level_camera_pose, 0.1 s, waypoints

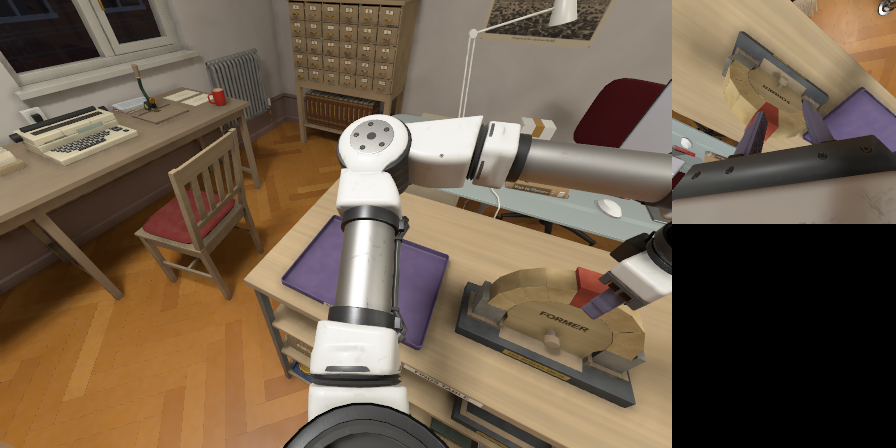R 409 362 215, 10 99 13, -94 14 -32, 50. Base. Camera 619, 0 68 73, 100 0 0
R602591304510599513406514468050 B500500500

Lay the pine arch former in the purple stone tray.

R601597300511598516402513486050
